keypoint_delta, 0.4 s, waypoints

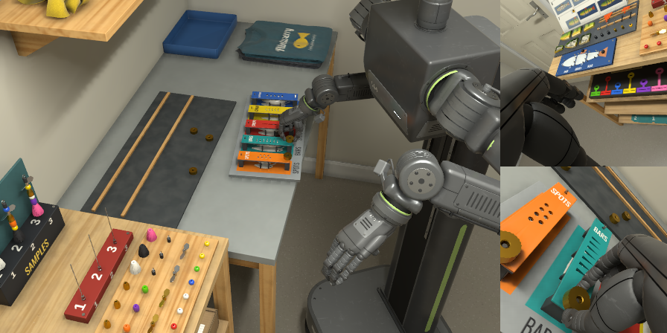R 99 1079 1323, 1 100 -1, -99 1 15, 11, tips 13 23 104, 13 54 105, 6 38 53, -8 34 48, -18 34 43. L 159 770 603, 0 100 0, 90 0 43, 81, tips 13 10 103, 18 -89 104, 3 -90 105, -11 -90 102, -24 -88 86. Base. Camera 1963, -1 67 74, 100 2 0

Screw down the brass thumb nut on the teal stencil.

R500499500502500495495500505t499498500i500501500m500500500r500500500l500500501 L500500500
